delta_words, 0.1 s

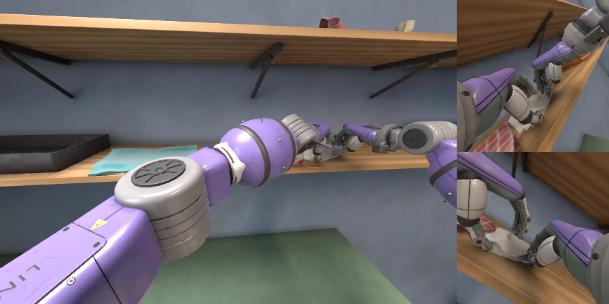R 351 152 563, -13 75 64, -14 -66 74, 0, tips 15 44 122, 21 56 125, 4 55 124, -12 54 121. L 285 147 534, 43 74 52, -47 67 -57, 47, tips 16 -16 124, 21 -78 125, 4 -78 125, -13 -79 122. Base. Head 0 16. Camera 681, 0 28 96, 100 0 0

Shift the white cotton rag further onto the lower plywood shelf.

R left 1 away 1 tipaway 0t502512495i499491497m500499499r500500500 L left 4 down 1 away 3 tipaway 0 open 4t499503500i500500500m500499500r500500500 B500500500
